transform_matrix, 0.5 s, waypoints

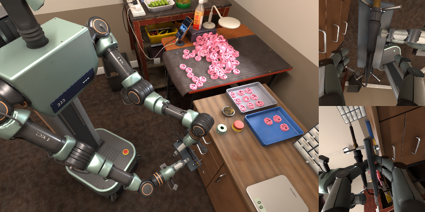R 617 81 720, 47 88 -6, -26 8 -96, 6, tips 0 -12 145, 12 10 147, -12 12 146. L 587 124 757, -20 -5 -98, -40 -91 12, 108, tips 0 63 146, 12 -62 147, -12 -62 147. Camera 671 -288 1605, -30 54 -79, 88 47 -1
right matrix: 0.842 -0.257 0.475 0.617 -0.471 0.078 0.878 0.081 -0.263 -0.963 -0.056 0.720; gripper: 0.006; thumb: 0.000 -0.012 0.145; index: 0.012 0.010 0.147; middle: -0.012 0.012 0.146
left matrix: 0.898 -0.395 -0.195 0.587 -0.411 -0.910 -0.047 0.124 -0.159 0.122 -0.980 0.757; gripper: 0.108; thumb: 0.000 0.063 0.146; index: 0.012 -0.062 0.147; middle: -0.012 -0.062 0.147

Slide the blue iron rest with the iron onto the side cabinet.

right matrix: 0.842 -0.258 0.474 0.617 -0.470 0.082 0.879 0.081 -0.266 -0.963 -0.053 0.721; gripper: 0.000; thumb: 0.000 0.008 0.135; index: 0.012 -0.007 0.139; middle: -0.012 -0.010 0.135
left matrix: 0.864 -0.484 -0.140 0.598 -0.487 -0.873 0.014 0.116 -0.129 0.056 -0.990 0.747; gripper: 0.085; thumb: 0.000 0.054 0.146; index: 0.012 -0.048 0.146; middle: -0.012 -0.049 0.146
